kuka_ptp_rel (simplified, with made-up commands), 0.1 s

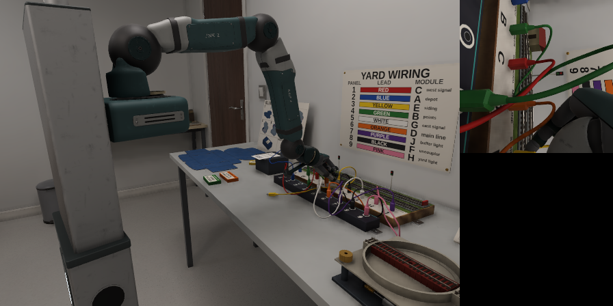R joints 9 76 92 -49 -47, 689 -114 62, 43 -52 -74, 87 46 19, 1, tips 14 35 124, 16 57 126, 7 45 63. Torso joints 812. Base. Camera -174 -684 417, 56 79 -24, 81 -59 -4

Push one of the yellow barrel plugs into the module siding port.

PTP_REL {A1 0.35, A2 0.00, A3 -0.06, A4 0.06, A5 -0.06}
GRIP(0.0)
SET_middle({middle_x 0.0, middle_y -0.6, middle_z 1.7})
